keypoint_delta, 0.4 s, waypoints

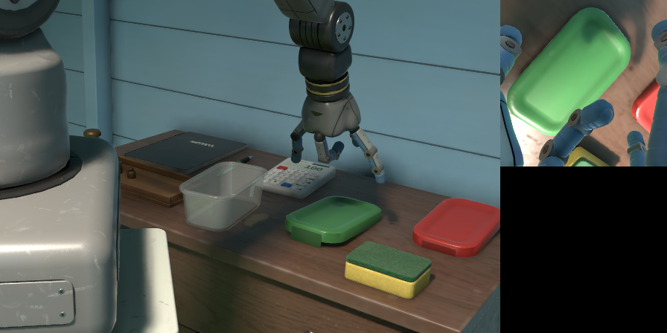R 140 323 979, 19 94 29, 83 1 -56, 126, tips 0 -68 123, 72 0 123, 0 72 123, 16 0 92. Camera 420, 1 32 95, 100 -4 0

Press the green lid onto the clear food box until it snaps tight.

R501507500502500503499501499i500500500m500500500r500500501
